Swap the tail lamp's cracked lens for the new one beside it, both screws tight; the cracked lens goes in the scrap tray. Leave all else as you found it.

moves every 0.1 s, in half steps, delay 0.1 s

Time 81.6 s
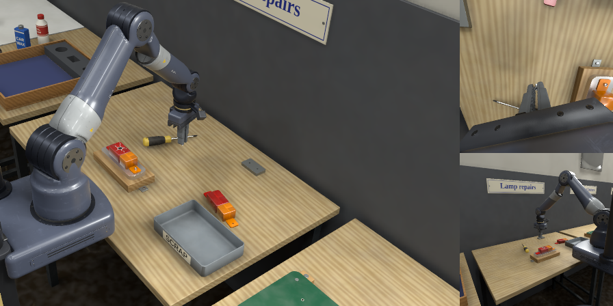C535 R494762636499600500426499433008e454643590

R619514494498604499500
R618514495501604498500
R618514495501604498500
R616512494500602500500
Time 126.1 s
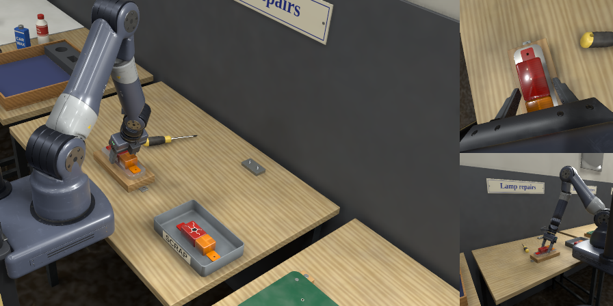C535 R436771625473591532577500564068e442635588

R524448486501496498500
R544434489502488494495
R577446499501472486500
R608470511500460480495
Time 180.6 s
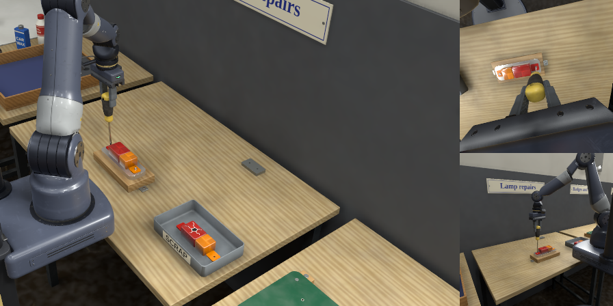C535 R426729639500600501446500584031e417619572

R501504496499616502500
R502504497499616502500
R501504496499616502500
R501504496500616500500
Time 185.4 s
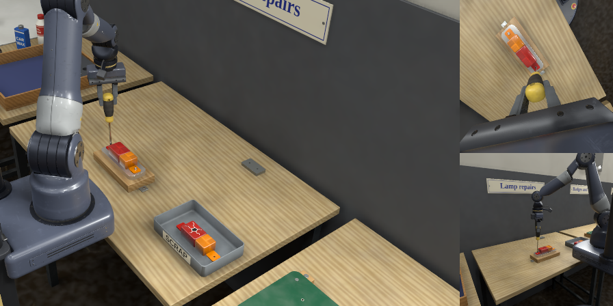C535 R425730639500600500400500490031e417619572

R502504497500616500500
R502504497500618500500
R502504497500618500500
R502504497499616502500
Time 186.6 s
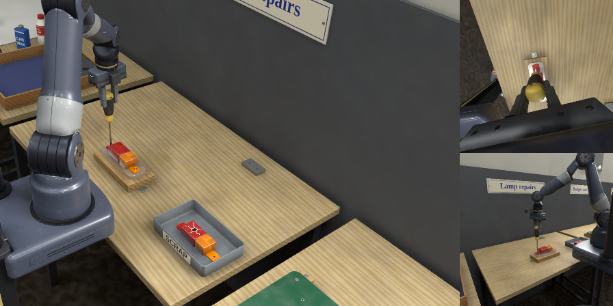C535 R426730639500600500582500557031e417619572

R501502496499610502500
R498494496500570500500
R500486497500516500500
R501486498500454500500
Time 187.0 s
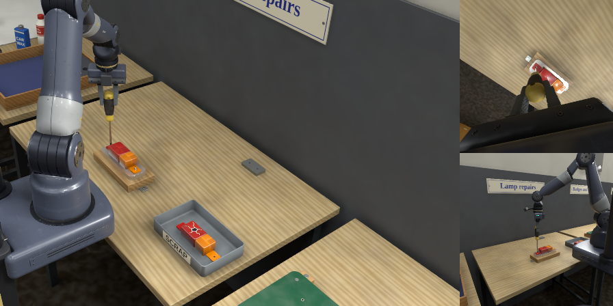C535 R426729638500600500599500511031e417619571

R501494498500408500500
R501498498501390498500
R501498498501386498500
R501498498500386500500
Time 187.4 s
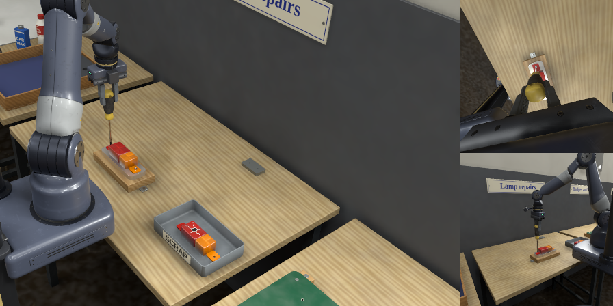C535 R426728639501600500564499577031e417619571

R500498500500384500500
R500498500500384500500
R498498499500382500500
R500500497500386500500
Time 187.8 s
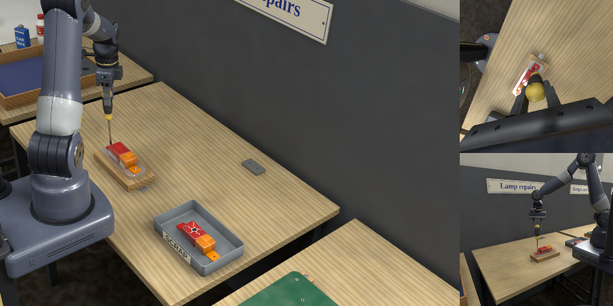C535 R426728639500600500482500598031e417619571

R500500497501384498500
R500498497501384498500
R500498497500384500500
R500498497500386500500
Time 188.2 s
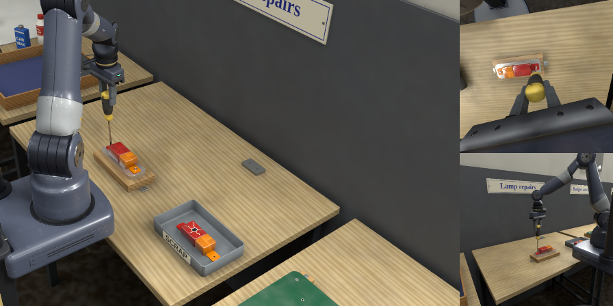C535 R425728639500600500413500549031e416619571

R500498497500382500500
R500498497501382498500
R500498497501384498500
R501498496500384500500
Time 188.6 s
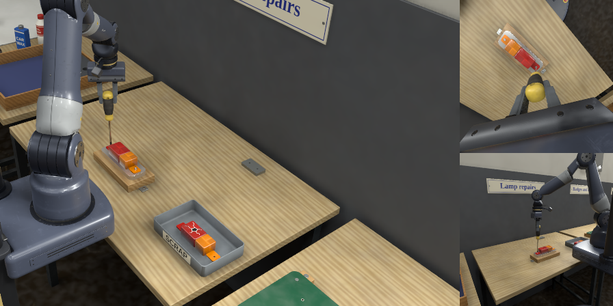C535 R425728639500600500412500453031e416619571

R501498496500386500500
R502498497501386498500
R502498497501384498500
R501498496501384498500
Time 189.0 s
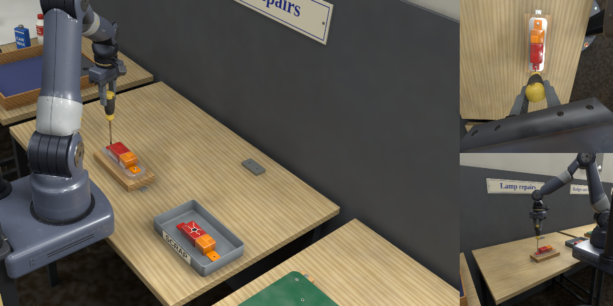C535 R425728639500600500468500405031e416619571

R500500497500390500500
R501498498500434500500
R501498498500476500500
hold
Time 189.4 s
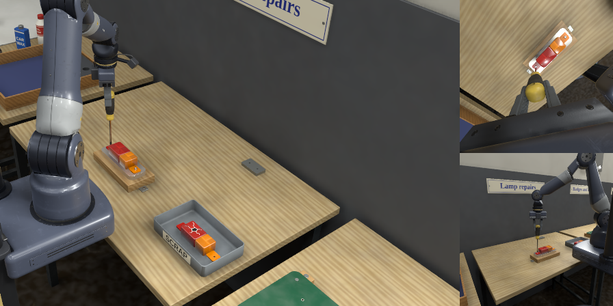C535 R425728638500600500520500402031e416619571

hold
R502508497
R502516497500508500500
R501512498500546500500
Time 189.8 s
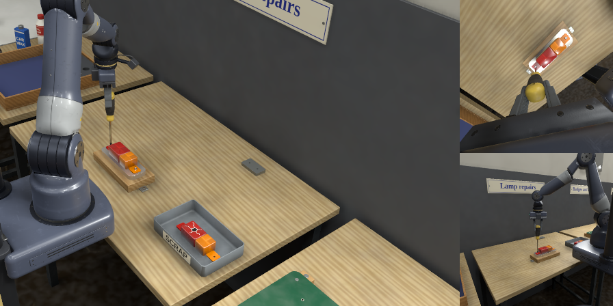C535 R425730638500600500518500402031e417619572

R501504498500586500500
R501504498500602500500
R501502498500606500500
R501502498500606500500
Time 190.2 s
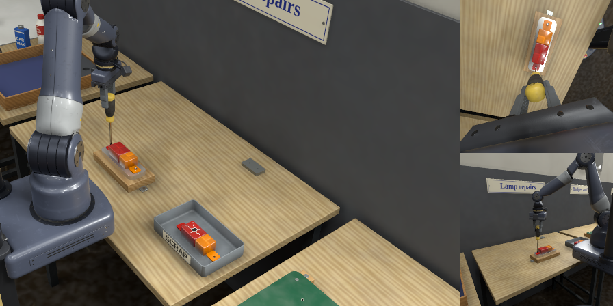C535 R425730639500600500441500419031e417619572

R501502498500608500500
R501502498500606500500
R501502498500606500500
R501502498500608500500
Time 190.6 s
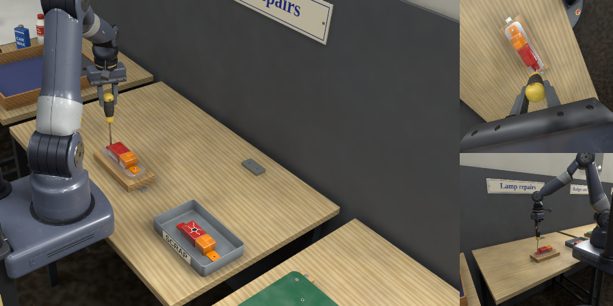C535 R425730639500600501403500476031e417619572

R501502498500608500500
R501502498499606502500
R502502497499604502500
R502502497499608502500
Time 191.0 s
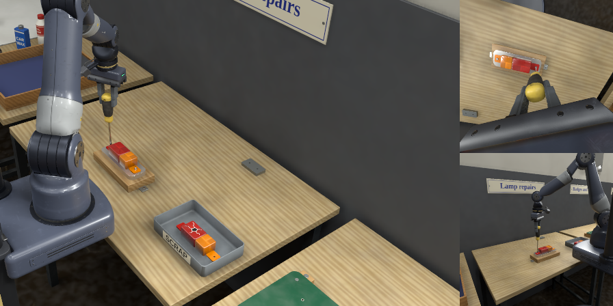C535 R425730639500600501415500552031e417619572

R502502497500602500500
R501502498498560499500
R500502497498522499500
hold
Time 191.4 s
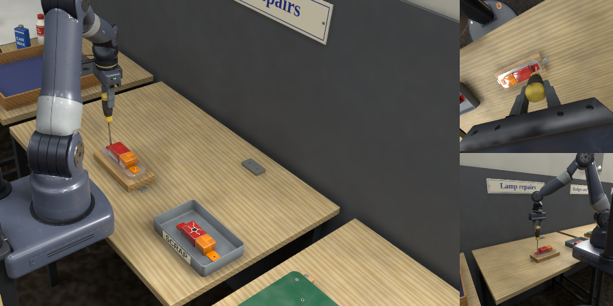C535 R425730639501600500449500586031e416619572

hold
R502502497
hold
R502502497500508500500
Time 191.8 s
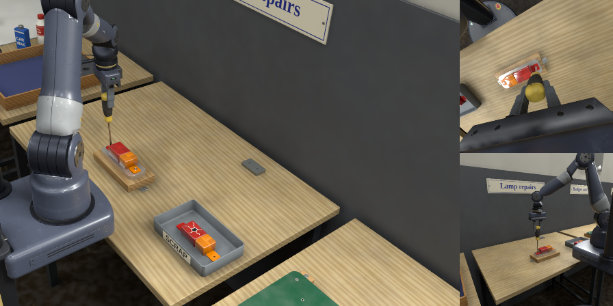C535 R425730639500600500449500586031e417619572

R501502496500544500500
R502502497499584502500
R502502497499602502500
R502502497499598502500
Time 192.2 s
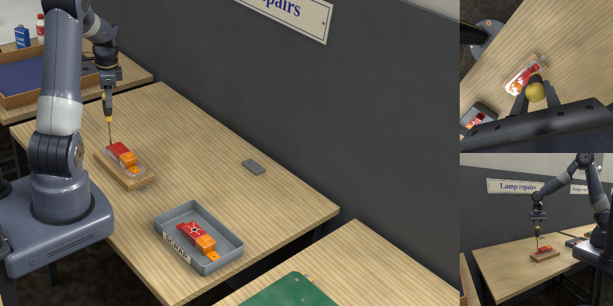C535 R426730639500600500506500600031e417619572

R501502496500562500500
R501502496500526500500
hold
hold
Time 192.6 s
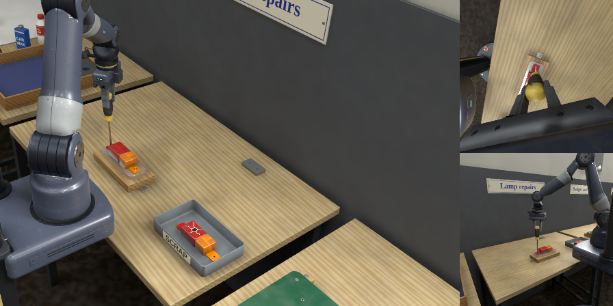C535 R426730639500600501524499597031e417619572

R502484494500494500500
R505464491500480500500
R513450480498446499500
R519452469498412499500
